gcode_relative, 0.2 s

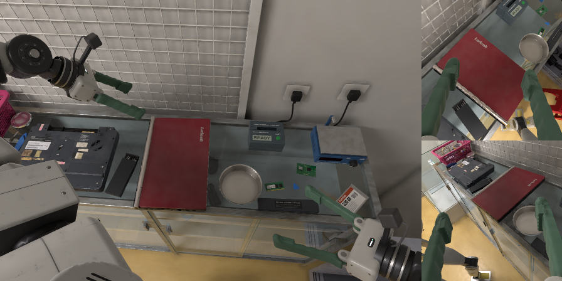R 471 -38 1295, -20 90 -39, 98 18 -10, 124. L 373 442 1315, 60 -18 -78, -21 -97 7, 94. Camera 236 -55 1850, 34 42 -85, 76 -65 -1

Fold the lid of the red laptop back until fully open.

T1 G91 G1 X3.1 Y13.7 Z-7.3 A-1.2 B3.2 C-1.8 S124.0
T2 G91 G1 X1.3 Y6.8 Z-11.0 A-0.3 B-1.4 C-3.0 S68.0
